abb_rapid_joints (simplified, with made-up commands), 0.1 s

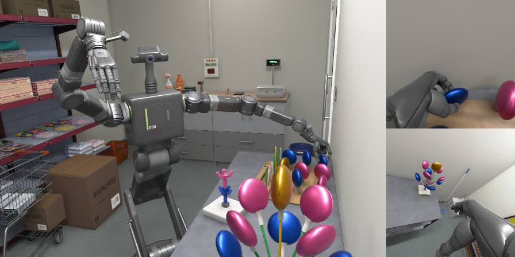R joints 126 40 -74 61 -98 102 -160, 518 -320 1409, -1 0 -100, 100 0 -1, 96, tips 15 -12 123, 21 106 124, 4 106 125, -13 107 122, -28 104 102. L joints 60 75 -80 44 95 -29 37, 451 765 901, 30 -16 -94, -48 -88 0, 28, tips 17 -24 126, 21 -68 125, 5 -67 125, -10 -40 66, -21 -39 60. Torso joints 346. Base. Camera 1467 -534 1547, -85 44 -28, 47 88 -6
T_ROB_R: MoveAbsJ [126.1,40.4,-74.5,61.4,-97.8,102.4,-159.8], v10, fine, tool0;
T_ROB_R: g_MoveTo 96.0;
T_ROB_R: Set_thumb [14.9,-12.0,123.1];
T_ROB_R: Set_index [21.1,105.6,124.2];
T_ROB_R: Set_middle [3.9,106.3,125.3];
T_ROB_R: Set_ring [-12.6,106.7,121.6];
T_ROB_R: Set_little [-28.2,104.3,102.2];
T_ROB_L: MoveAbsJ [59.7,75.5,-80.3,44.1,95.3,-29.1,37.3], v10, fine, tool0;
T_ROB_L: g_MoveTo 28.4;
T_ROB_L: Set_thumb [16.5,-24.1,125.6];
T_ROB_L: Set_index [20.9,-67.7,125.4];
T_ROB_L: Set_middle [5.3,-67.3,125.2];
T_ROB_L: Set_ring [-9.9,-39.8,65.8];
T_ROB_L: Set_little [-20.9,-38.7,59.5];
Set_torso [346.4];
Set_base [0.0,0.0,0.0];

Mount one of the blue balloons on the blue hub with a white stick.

T_ROB_L: MoveAbsJ [62.4,77.6,-79.9,47.0,92.0,-31.9,39.4], v150, fine, tool0;
T_ROB_L: g_MoveTo 13.6;
T_ROB_L: Set_thumb [16.5,-39.0,122.5];
T_ROB_L: Set_index [20.4,-60.7,123.4];
T_ROB_L: Set_middle [4.9,-61.2,123.0];
T_ROB_L: Set_ring [-10.0,-39.8,65.7];
T_ROB_L: Set_little [-20.6,-38.7,59.7];
Set_base [0.1,0.1,0.0];
